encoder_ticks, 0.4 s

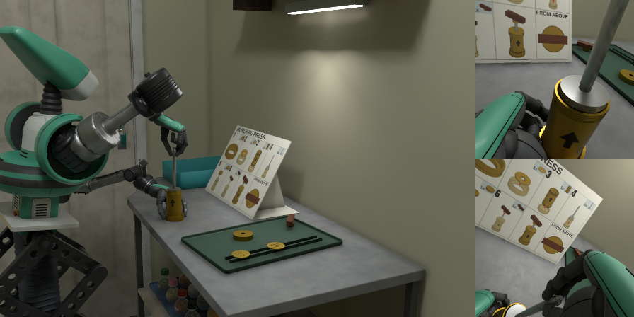R joints 143 40 -109 128 -92 88 -76, 415 -97 1085, 0 0 -100, 93 -36 0, 2, tips 15 37 124, 23 53 125, 6 55 125, -10 43 56, -22 42 51. L joints 26 27 -47 119 34 -52 61, 414 -90 864, -15 -71 -68, -98 21 0, 39, tips 14 -9 124, 15 -82 125, 6 -45 63, -10 -43 56, -22 -42 51. Torso joints 237. Base. Camera -368 -1594 1424, 56 80 -21, 82 -57 0
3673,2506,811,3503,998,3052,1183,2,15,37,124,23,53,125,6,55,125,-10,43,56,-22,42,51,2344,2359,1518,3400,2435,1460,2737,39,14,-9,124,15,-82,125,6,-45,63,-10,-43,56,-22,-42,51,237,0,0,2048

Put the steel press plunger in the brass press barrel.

3631,2498,778,3540,935,3029,1241,0,15,48,120,22,48,123,6,48,122,-10,43,56,-21,41,51,2343,2359,1518,3400,2435,1462,2736,24,14,-33,121,17,-58,121,6,-45,63,-10,-43,56,-22,-42,51,237,0,0,2048
